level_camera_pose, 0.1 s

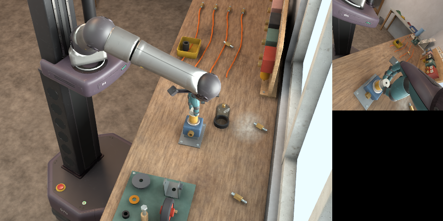R 106 1051 1050, 0 100 -1, -7 1 100, 18, tips 12 31 124, 25 61 125, 7 66 126, -10 40 61, -21 40 56. Base. Camera 1179, 1 71 70, 100 -1 0
R527763513500600499493501600018t500500500i500500500m500500500r500500500l500500500 B500500500

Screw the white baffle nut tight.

R526763513500600499552501585003t508529488i496488496m498483492r500500497l500500498
